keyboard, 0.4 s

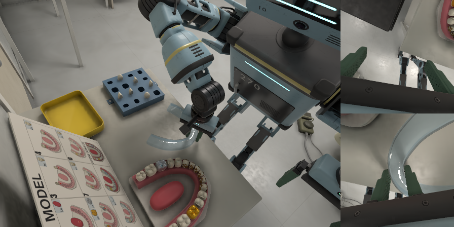R 155 616 383, 1 100 -1, -89 1 45, 27. L 340 420 112, 0 100 0, -68 0 74, 110. Base. Camera 644, 9 79 61, 99 -12 0

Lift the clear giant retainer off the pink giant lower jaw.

R> f9 x27
